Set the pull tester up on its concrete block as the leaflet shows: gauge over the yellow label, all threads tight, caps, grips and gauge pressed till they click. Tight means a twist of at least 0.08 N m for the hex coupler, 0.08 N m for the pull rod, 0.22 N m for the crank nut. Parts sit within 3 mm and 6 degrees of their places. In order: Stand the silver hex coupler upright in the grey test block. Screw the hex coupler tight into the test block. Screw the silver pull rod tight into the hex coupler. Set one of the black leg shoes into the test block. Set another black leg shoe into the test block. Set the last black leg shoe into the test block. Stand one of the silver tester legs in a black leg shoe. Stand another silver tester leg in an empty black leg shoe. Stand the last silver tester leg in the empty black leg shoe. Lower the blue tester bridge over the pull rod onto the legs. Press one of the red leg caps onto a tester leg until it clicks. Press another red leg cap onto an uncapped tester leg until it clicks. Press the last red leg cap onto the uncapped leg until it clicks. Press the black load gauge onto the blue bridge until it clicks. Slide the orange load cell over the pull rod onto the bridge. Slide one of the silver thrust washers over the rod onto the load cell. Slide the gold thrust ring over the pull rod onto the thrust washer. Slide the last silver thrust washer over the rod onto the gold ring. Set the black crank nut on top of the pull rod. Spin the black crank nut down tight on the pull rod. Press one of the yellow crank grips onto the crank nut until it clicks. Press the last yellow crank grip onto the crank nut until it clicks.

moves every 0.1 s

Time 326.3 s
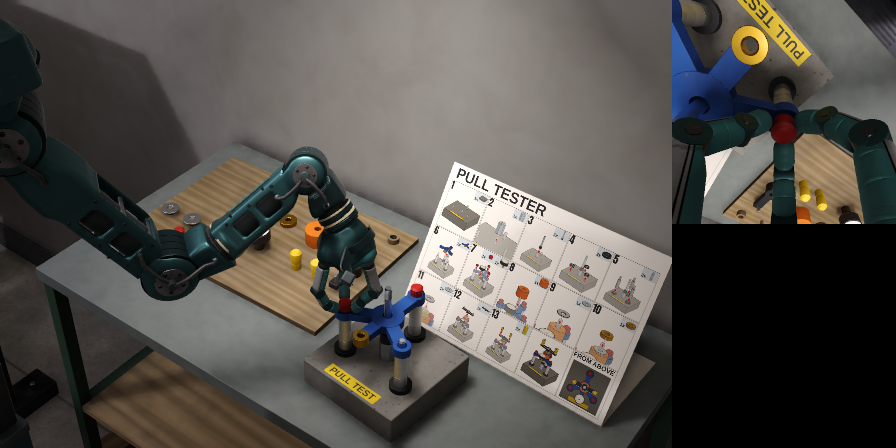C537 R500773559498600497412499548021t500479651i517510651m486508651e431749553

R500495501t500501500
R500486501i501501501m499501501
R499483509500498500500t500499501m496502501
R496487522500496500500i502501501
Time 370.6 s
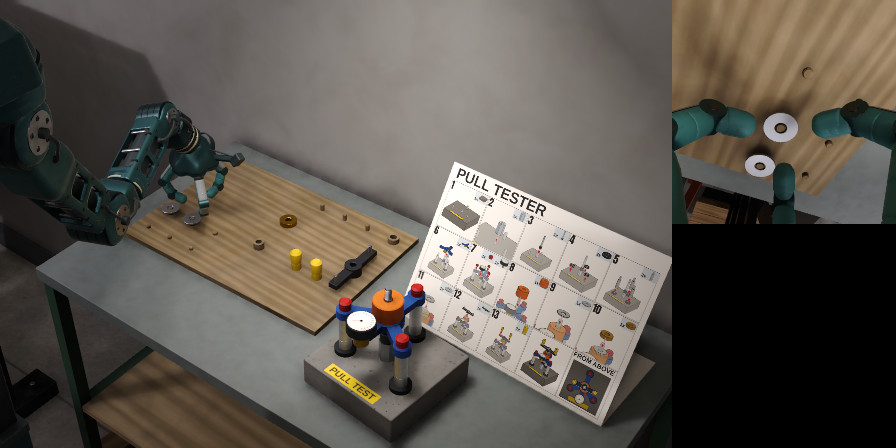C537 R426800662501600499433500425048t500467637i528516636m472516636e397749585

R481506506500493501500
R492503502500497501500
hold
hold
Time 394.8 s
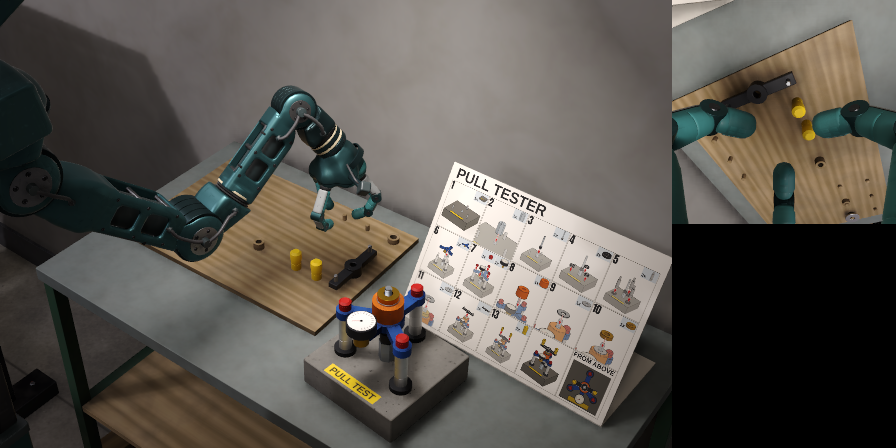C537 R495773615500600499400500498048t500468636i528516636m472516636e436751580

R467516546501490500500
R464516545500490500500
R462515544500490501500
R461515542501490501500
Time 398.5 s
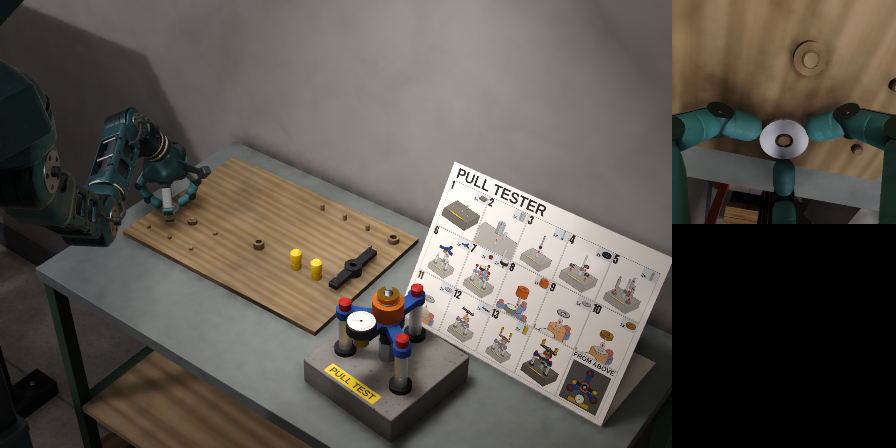C537 R409811673500600500421500438038t500473636i523513636m476514636e390759596

Ri496498500m504498500
Rt500503500i496498500m504498500
Rt500498500i501500500m502499500
Rt500501499i497498498m503498498
Rt500502498i495497497m504498497
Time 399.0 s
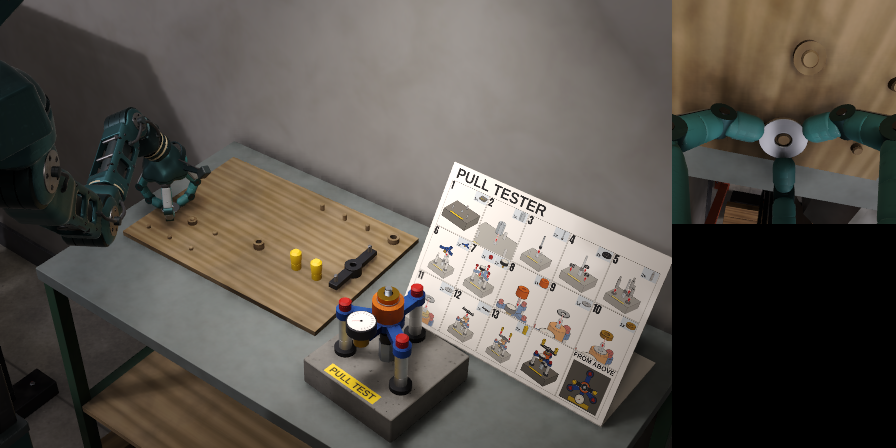C537 R409811673500600500421500438031t500475636i520512636m480512636e390759596

Rt500503498m505497497
Rt500503499
hold
Rt500503499i495497498m505497498
Rt500504498i494497497m506497497
R500500500i493496497m506496497
R500496500t500505498i493496496m507496496
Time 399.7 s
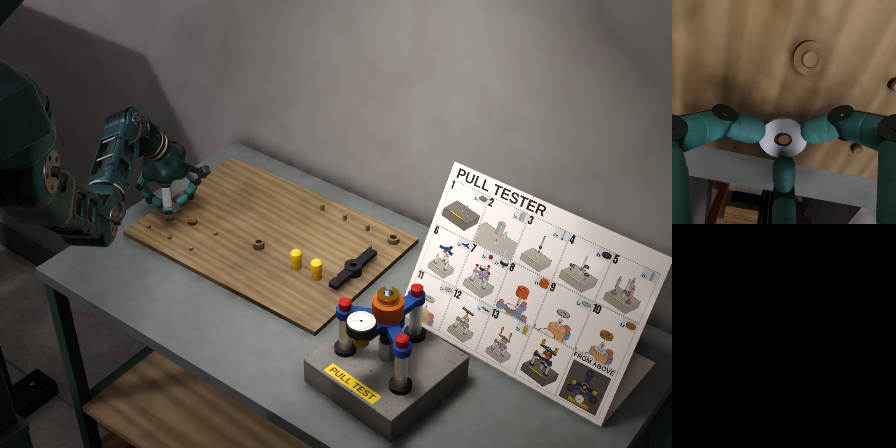C537 R409811673500600500421500438031t500475636i520512636m480512636e390759596

R500491500i492495496m508495496
R501487500t500504498i493496496m506496496
R503486500500501500500m506496497
R507486498
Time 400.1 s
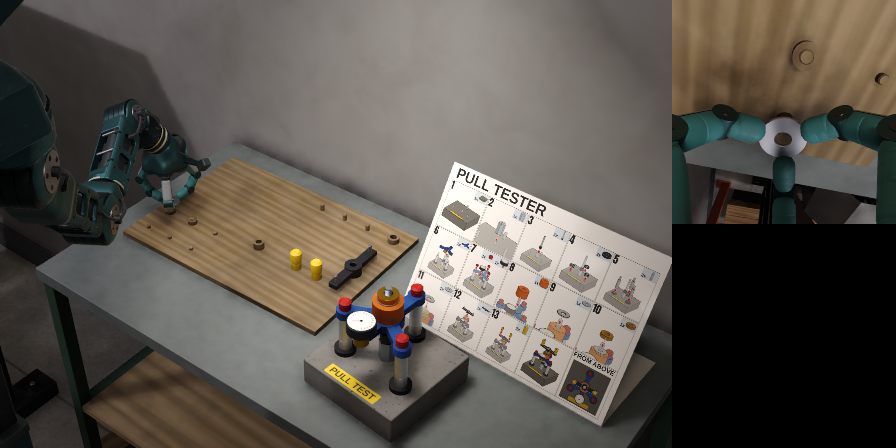C537 R410806673500600500421500439031t500475636i520512636m480512636e390759597

R513486497500502500500
R525487494500504500500
R538487491500507500500
R547486486499509500500
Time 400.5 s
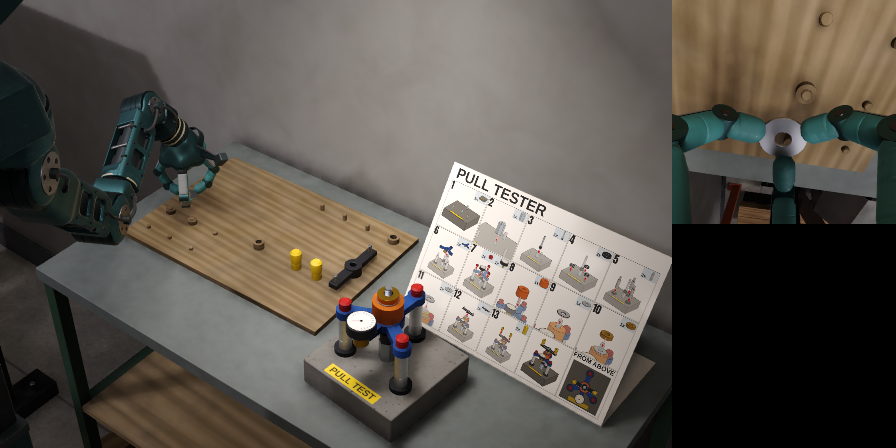C537 R421800670500600501416500445031t500475636i520512636m480512636e394758597

R552484482499509500500
R554483479500510500500
R553483477500510500500
R551484475500510500500
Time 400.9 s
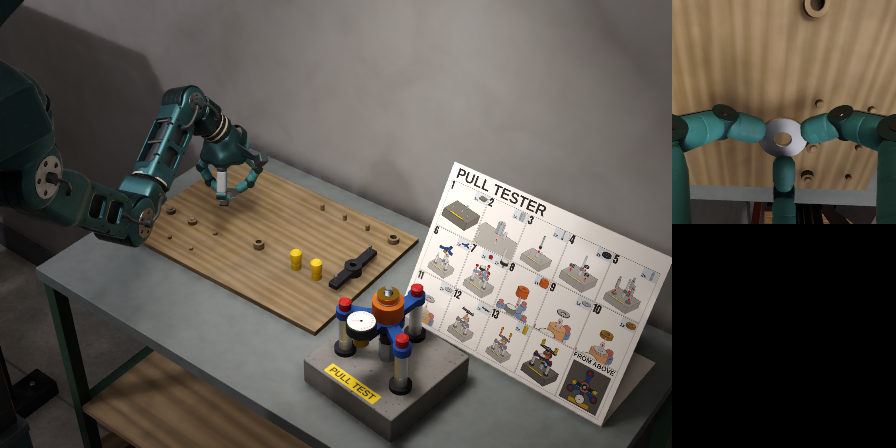C537 R444793661499600500410499457031t500475636i520512636m480512636e405757595

R550484473500510500500
R549484471499510500500
R547484468499510500500
R546484466500509499500
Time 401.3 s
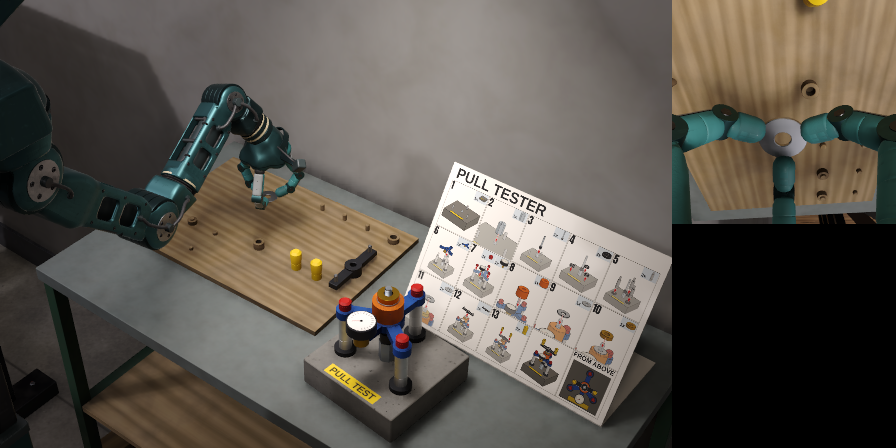C537 R464787648499600500404499471031t500475636i520512636m480512636e415756592

R544484464500510499500
R542483463499510500500
R541483461499510500500
R540483459500510500500
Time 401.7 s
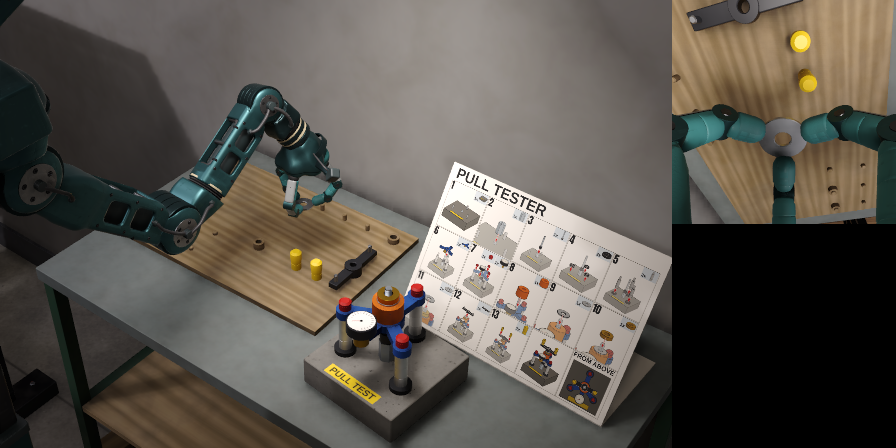C537 R482780632499600500401499485031t500475636i520512636m480512636e425754587

R537484457500510500500
R535484455499510499500
R533484454499510499500
R531483452500509500500t500505498m507496496
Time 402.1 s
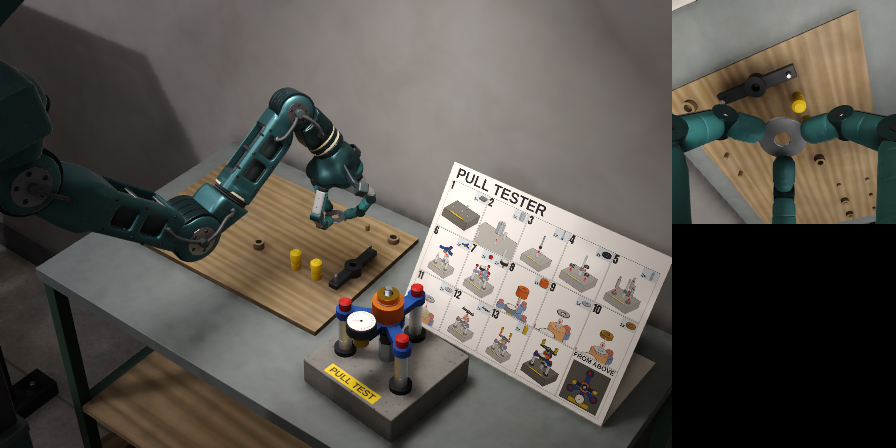C537 R497773613500600500400500500031t500475636i520512636m480512636e435752580

R529483451500509500500i492496496
R527483449499510500500m507495496
R524484449499510500500t500505497i492496495
R522483448500510500500
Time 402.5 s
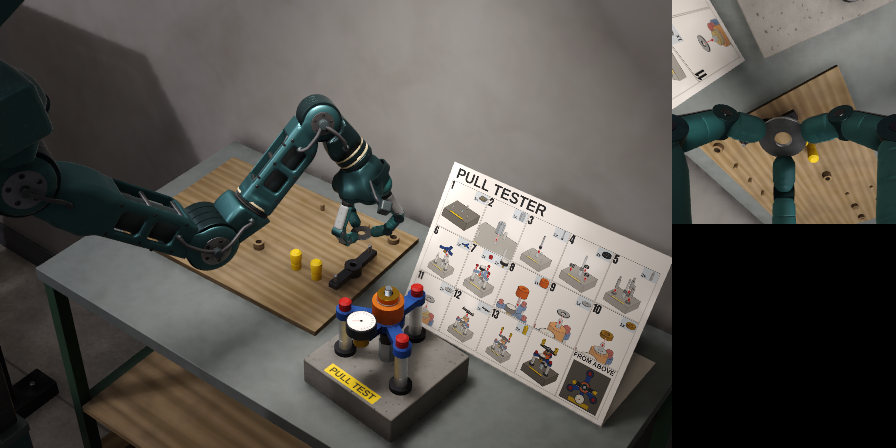C537 R508766592499600500401499514031t500476636i520512636m480512636e444749572

R520484447500510500500
R517483445499510500500
R514483446499510500500
R512484447500510500500m507495495
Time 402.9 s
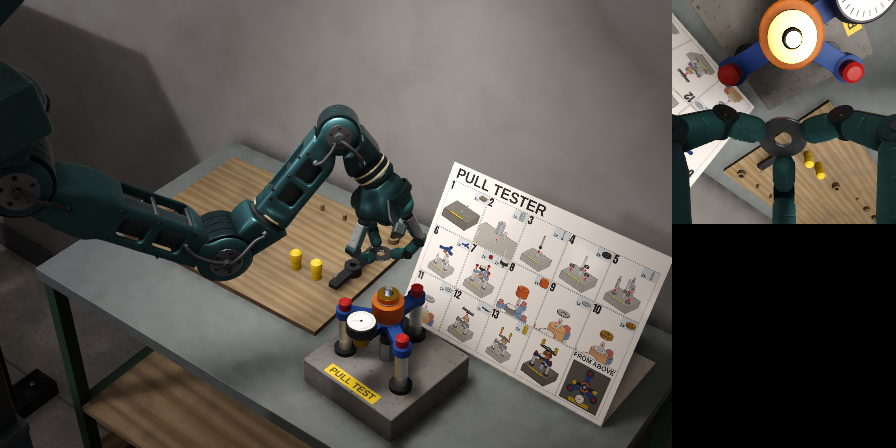C537 R515759569499600500404499528031t500476636i520512636m480512636e451746561

R509486452500509500500t500506497i491495495m508495495
R506489462499507500500m508495495
R503492475499504500500m508495495
R501496487m508494495
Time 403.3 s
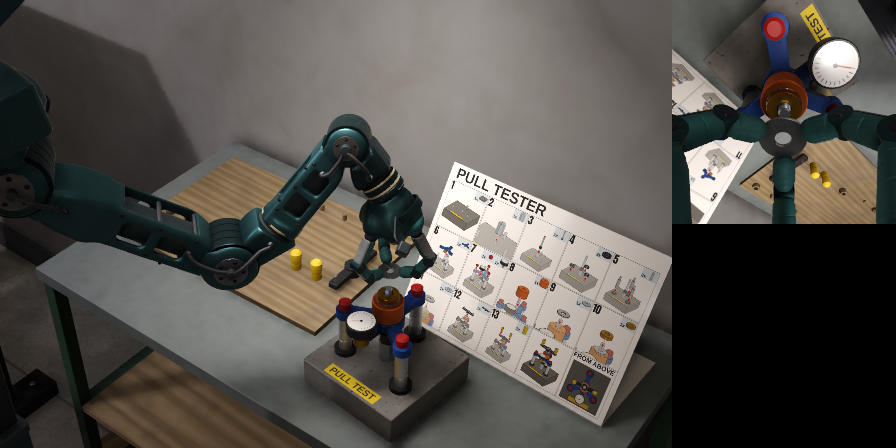C537 R517755555499600500407499536031t500476636i520512636m480512636e455743553

Rt500506496i491495494
Ri490495494
Rm509494494
R500501501
R500506501500501499500
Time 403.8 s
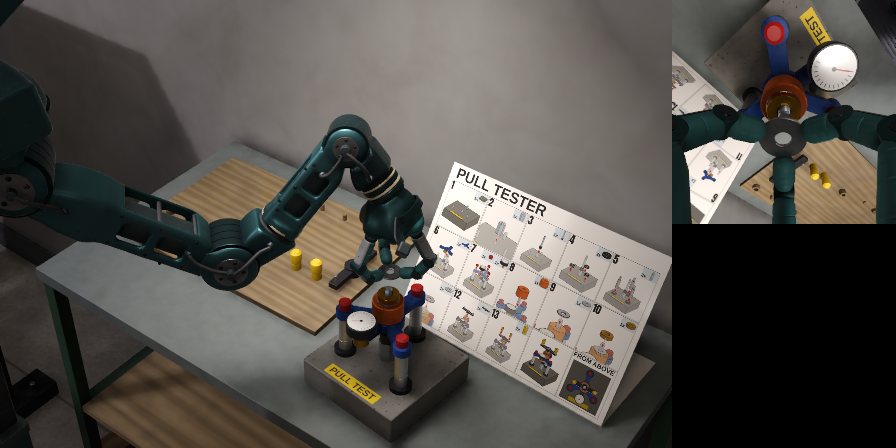C537 R517755555499600500407499536031t500476636i520512636m480512636e455743552

R499513501
R499516501
R499515501
R500511501
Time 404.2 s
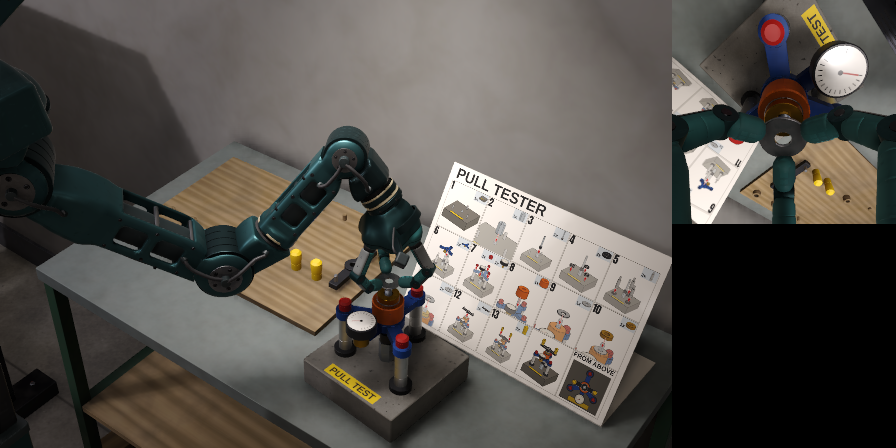C537 R517760555500600500407500537031t500476636i520512636m480512636e452747552

R500508500
R500506500
R500506500
R500508500
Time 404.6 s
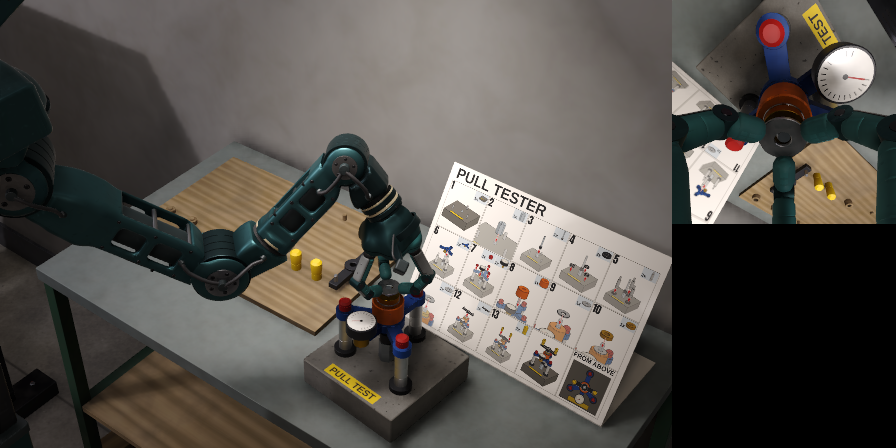C537 R517763555500600500407500537031t500475636i520512636m480512636e451748552

R500511500
R500507500
hold
Rm508494495
